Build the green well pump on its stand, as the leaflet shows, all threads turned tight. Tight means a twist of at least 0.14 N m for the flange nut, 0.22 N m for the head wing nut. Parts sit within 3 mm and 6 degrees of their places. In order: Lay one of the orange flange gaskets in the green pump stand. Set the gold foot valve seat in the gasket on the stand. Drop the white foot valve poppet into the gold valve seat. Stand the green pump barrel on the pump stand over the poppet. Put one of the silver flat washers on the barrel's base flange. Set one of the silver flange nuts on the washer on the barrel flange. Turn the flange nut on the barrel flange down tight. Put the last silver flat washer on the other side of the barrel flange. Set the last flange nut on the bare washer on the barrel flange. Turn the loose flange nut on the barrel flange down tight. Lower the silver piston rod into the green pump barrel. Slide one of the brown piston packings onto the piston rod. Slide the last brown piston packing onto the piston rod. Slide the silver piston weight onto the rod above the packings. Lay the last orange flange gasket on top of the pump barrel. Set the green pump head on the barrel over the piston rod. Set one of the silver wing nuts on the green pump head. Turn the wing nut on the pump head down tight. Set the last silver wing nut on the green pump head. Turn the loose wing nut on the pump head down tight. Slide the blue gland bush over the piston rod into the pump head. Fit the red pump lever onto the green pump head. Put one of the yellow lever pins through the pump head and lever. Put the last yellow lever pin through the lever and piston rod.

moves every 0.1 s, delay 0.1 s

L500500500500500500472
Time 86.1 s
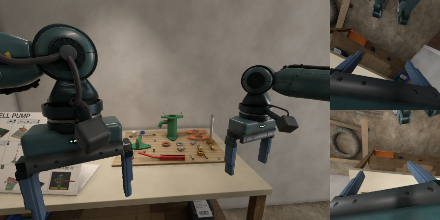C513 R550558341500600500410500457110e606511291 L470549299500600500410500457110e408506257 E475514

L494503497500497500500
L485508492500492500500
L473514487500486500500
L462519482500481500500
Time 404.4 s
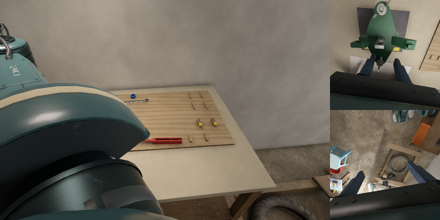C539 R622547199500600500441500581110e583500136 L361583384501600501600499496046e414533331 E554540

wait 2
Le505501505
L501500500 B499500500
L502500501
B499501500
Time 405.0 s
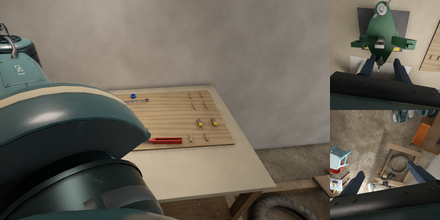C539 R622547199500600500441500581110e583500135 L361583384501600501600499496046e417534334 E554540

hold
hold
hold
L501500500
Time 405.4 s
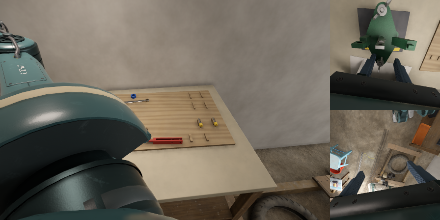C539 R622547199500600500441500581110e583500135 L362583384501600501600499496046e417534334 E554540

hold
hold
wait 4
L499500500
L497498498e479495478
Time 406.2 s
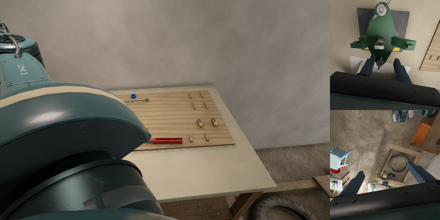C539 R622547199500600500441500581110e583500136 L362583384501600501600499496046e417534334 E554540

L498499492e462489459
L499502484
L500503482
L500500485
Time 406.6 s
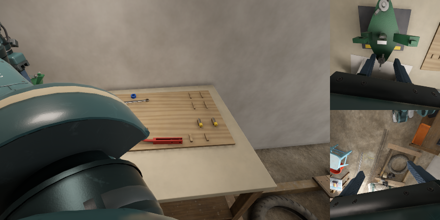C539 R622547199500600500441500581110e583500136 L361583380501600501600499496046e404530318 E554540

L499500487
L499500490
hold
hold
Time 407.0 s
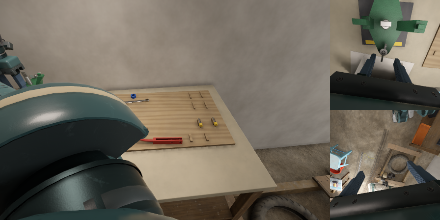C539 R622547199500600500441500581110e583500136 L361583375501600501600499496046e401529311 E554540

hold
hold
L502500500 B499501500
L504500500 B497502500
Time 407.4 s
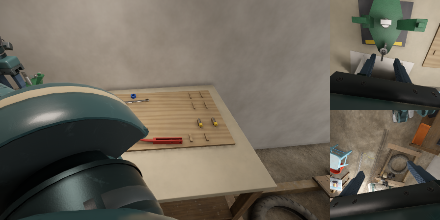C539 R622547199500600500441500581110e583500136 L361583375501600501600499496046e400529311 E554540

L505500501 B495502500
L506500501 B494503500
L509500501 B492504500
L511500501 B491506500
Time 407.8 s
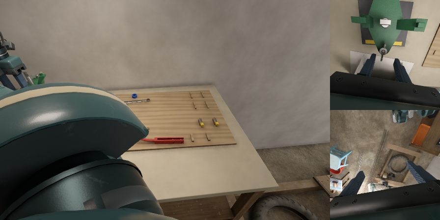C539 R622547199500600500441500581110e583500136 L363583376501600501600499496046e399528309 E554540

L512500502 B489506500
L513500502 B488507499
L515500502 B487507499
L515500501 B487508500
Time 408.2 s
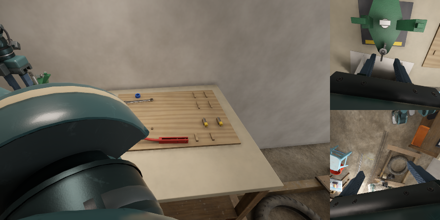C539 R622547199500600500441500581110e582500135 L369583377501600501600499496046e398527307 E554540

L516500502 B486508500
L516500502 B485508500
L516501502 B485508500
L516500501 B486508500
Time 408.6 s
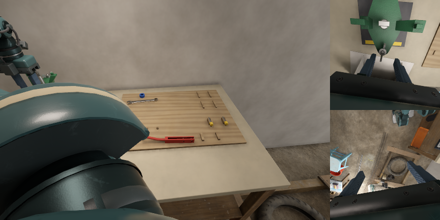C539 R622547199500600500441500581110e582500135 L375583377501600501600499496046e398525305 E554540

L516500502 B486508499
L516500502 B487508499
L515500502 B487507500
L512500501 B489506500
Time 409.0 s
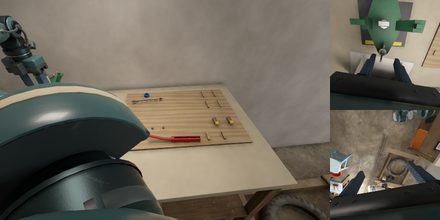C539 R622547199500600500441500581110e583500135 L382583378501600501600499496046e398524304 E554540

L511500501 B490505500
L510500501 B491505500
L508500501 B492504500
L506500501 B494504500
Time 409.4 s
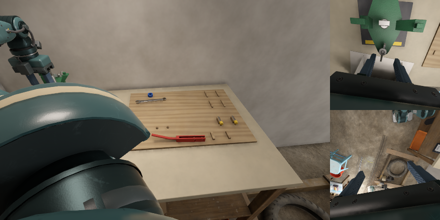C539 R622547199500600500441500581110e583500135 L386583379501600501600499496046e398523304 E554540

L505500501 B496503500
hold
hold
hold
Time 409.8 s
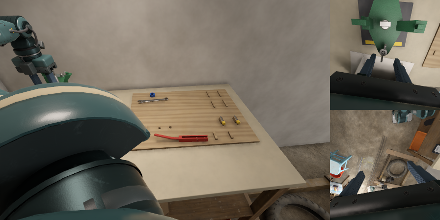C539 R622547199501600500441500581110e583500135 L388583379501600501600499496046e399523304 E554540

L501499516
L502498531
L508499530
L513500517
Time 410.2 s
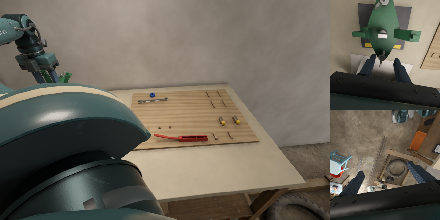C539 R622547199500600500441500581110e583500135 L389583387501600501600499496046e402525313 E554540

L521499504500500501500
L526499495
L520499479
L508500466e485494465
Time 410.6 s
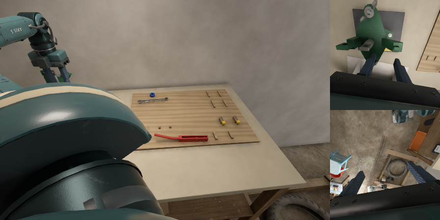C539 R622547199501600500441500581110e583500135 L397582388500600500600500496047e402523310 E554540

L495500468
L487500480
L478500494
L473500505
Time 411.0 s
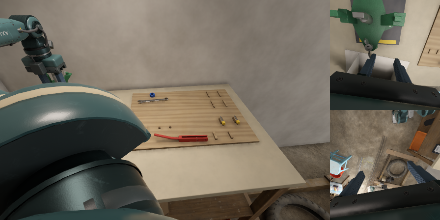C539 R622547199500600500441500581110e583500136 L395582377500600501600500495046e398522302 E554540

L480500522
L491500534
L505501532
L514501520
